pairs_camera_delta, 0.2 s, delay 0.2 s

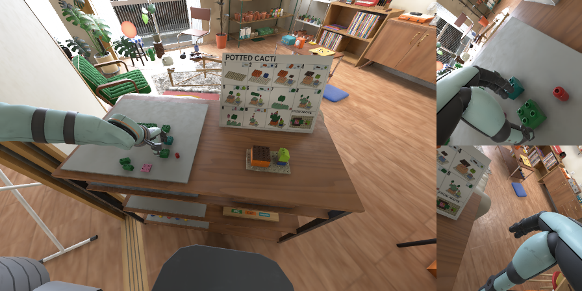R 413 -124 250, -3 69 73, 53 -61 59, 81, tips 13 -10 103, 18 89 104, 3 90 105. L -215 5 569, 1 63 78, -8 77 -63, 55, tips 13 -6 104, 20 -73 105, 6 -73 105. Base. Head 7 43. Camera 500, -2 -63 -78

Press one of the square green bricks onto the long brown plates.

R: position x=+0 y=+0 z=+0 thumb thumb_x=+0 thumb_y=+0 thumb_z=+0 | L: position x=+1 y=+7 z=+9 grip=-10 thumb thumb_x=+0 thumb_y=-6 thumb_z=+0 index index_x=+0 index_y=+6 index_z=+0 middle middle_x=+0 middle_y=+5 middle_z=+0 | base forward=+0 left=+0 turn_left=+0.0 | head pan=+0.1 tilt=+0.0
